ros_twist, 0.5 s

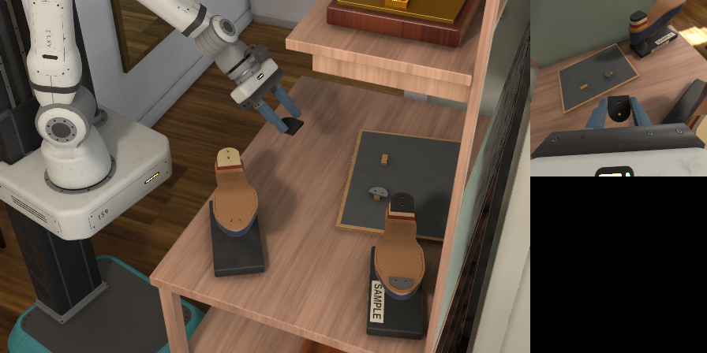R 483 242 175, 71 12 -69, 5 -99 -12, 41. Camera 1233 -748 1073, -49 59 -65, 79 62 -3

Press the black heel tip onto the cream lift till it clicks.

twist: {linear: {x: -0.060, y: -0.076, z: 0.027}, angular: {x: -0.01, y: 0.02, z: -0.71}}
gripper: {position: 0.031}
